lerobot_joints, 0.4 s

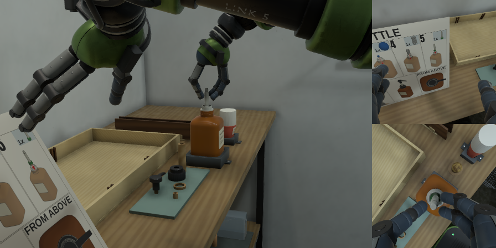R joints 33 7 89 37 -70 99, 543 -454 978, 19 -20 -96, -79 -62 -3, 17, tips 0 -18 145, 12 17 147, -12 14 146. L joints 6 4 103 52 -91 54, 593 144 1076, 62 -23 -75, -38 -93 -3, 126, tips 0 75 145, 12 -74 147, -12 -74 147. Torso joints 816. Base. Camera 313 616 1188, 25 -93 -26, -97 -26 -3
{"right_j1.pos": 32.8, "right_j2.pos": 7.4, "right_j3.pos": 88.9, "right_j4.pos": 36.7, "right_j5.pos": -70.4, "right_j6.pos": 98.9, "right_grip.pos": 13, "right_thumb_x.pos": 0.0, "right_thumb_y.pos": -18.3, "right_thumb_z.pos": 145.3, "right_index_x.pos": 11.5, "right_index_y.pos": 17.4, "right_index_z.pos": 146.6, "right_middle_x.pos": -11.5, "right_middle_y.pos": 13.6, "right_middle_z.pos": 145.8, "left_j1.pos": 5.8, "left_j2.pos": 3.5, "left_j3.pos": 102.6, "left_j4.pos": 52.4, "left_j5.pos": -90.8, "left_j6.pos": 54.1, "left_grip.pos": 100, "left_thumb_x.pos": 0.0, "left_thumb_y.pos": 75.2, "left_thumb_z.pos": 145.4, "left_index_x.pos": 11.5, "left_index_y.pos": -74.1, "left_index_z.pos": 146.5, "left_middle_x.pos": -11.5, "left_middle_y.pos": -74.1, "left_middle_z.pos": 146.5, "t1.pos": 816.2, "forward.pos": 0.0, "left.pos": 0.0, "turn_left.pos": 0.0}

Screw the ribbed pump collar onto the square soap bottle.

{"right_j1.pos": 32.8, "right_j2.pos": 7.4, "right_j3.pos": 91.0, "right_j4.pos": 36.2, "right_j5.pos": -72.1, "right_j6.pos": 100.2, "right_grip.pos": 16, "right_thumb_x.pos": 0.0, "right_thumb_y.pos": -19.4, "right_thumb_z.pos": 145.5, "right_index_x.pos": 11.5, "right_index_y.pos": 18.5, "right_index_z.pos": 146.1, "right_middle_x.pos": -11.5, "right_middle_y.pos": 18.2, "right_middle_z.pos": 146.6, "left_j1.pos": 5.8, "left_j2.pos": 3.5, "left_j3.pos": 102.6, "left_j4.pos": 52.4, "left_j5.pos": -90.8, "left_j6.pos": 54.1, "left_grip.pos": 100, "left_thumb_x.pos": 0.0, "left_thumb_y.pos": 75.2, "left_thumb_z.pos": 145.4, "left_index_x.pos": 11.5, "left_index_y.pos": -74.1, "left_index_z.pos": 146.5, "left_middle_x.pos": -11.5, "left_middle_y.pos": -74.1, "left_middle_z.pos": 146.5, "t1.pos": 816.3, "forward.pos": 0.0, "left.pos": 0.0, "turn_left.pos": 0.0}
